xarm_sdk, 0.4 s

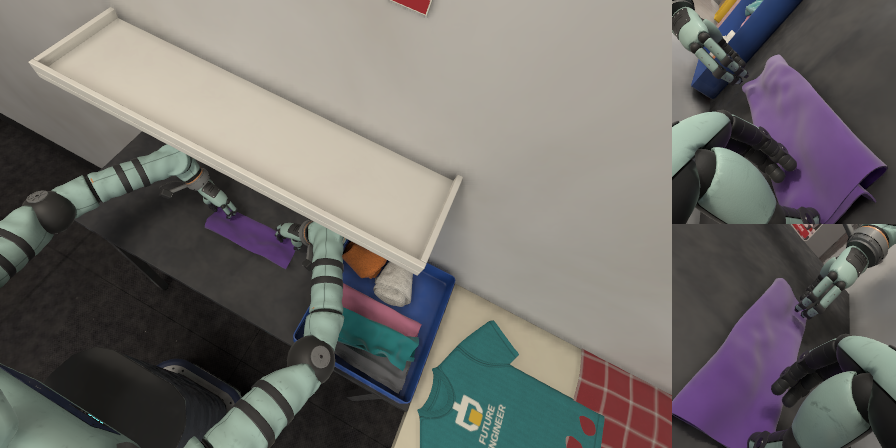R 624 -118 847, 0 4 -100, 9 99 4, 33, tips 12 17 105, 18 62 105, 4 62 105. L 619 104 826, 0 -5 -100, -8 100 -5, 33, tips 13 -17 105, 17 -62 105, 3 -62 105. Base. Camera 274 -325 1776, 45 11 -89, 45 -88 12
right.set_servo_cartesian([623.8, -118.4, 846.7, 177.6, -0.1, 174.7])
right.set_gripper_position(343)
right.move_thumb(12.4, 16.7, 104.6)
right.move_index(17.6, 62.0, 105.3)
right.move_middle(3.5, 61.7, 105.4)
left.set_servo_cartesian([618.7, 104.3, 825.7, -177.4, -0.3, -175.3])
left.set_gripper_position(344)
left.move_thumb(12.6, -16.9, 104.5)
left.move_index(17.5, -62.0, 105.4)
left.move_middle(3.3, -62.2, 105.1)
base.move(0.0, 0.0, 0.0)

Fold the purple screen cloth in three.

right.set_servo_cartesian([623.7, -113.9, 843.4, 178.6, -0.3, 174.8])
right.set_gripper_position(332)
right.move_thumb(12.4, 17.5, 104.6)
right.move_index(17.6, 61.3, 105.3)
right.move_middle(3.5, 61.5, 105.4)
left.set_servo_cartesian([618.2, 96.9, 813.7, -178.5, 0.2, -174.8])
left.set_gripper_position(332)
left.move_thumb(12.5, -17.1, 104.5)
left.move_index(17.5, -61.9, 105.4)
left.move_middle(3.3, -61.2, 105.1)
